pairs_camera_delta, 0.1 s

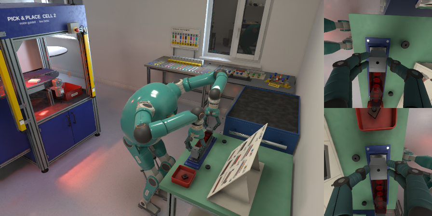R 186 232 1232, 1 88 48, -87 -22 44, 35, tips 0 -25 145, 12 26 147, -12 26 147. L 320 125 1442, -1 90 44, 86 23 -45, 35, tips 0 25 145, 12 -26 146, -12 -26 146. Base. Camera 874, 1 -89 -46

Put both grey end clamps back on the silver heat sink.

R: position x=+0 y=+10 z=+5 grip=-14 thumb thumb_x=+0 thumb_y=+16 thumb_z=-5 index index_x=+0 index_y=-13 index_z=-3 middle middle_x=+0 middle_y=-13 middle_z=-3 | L: position x=-1 y=+11 z=+6 grip=-14 thumb thumb_x=+0 thumb_y=-14 thumb_z=-4 index index_x=+0 index_y=+12 index_z=-4 middle middle_x=+0 middle_y=+12 middle_z=-3 | base forward=+0 left=+0 turn_left=+0.0
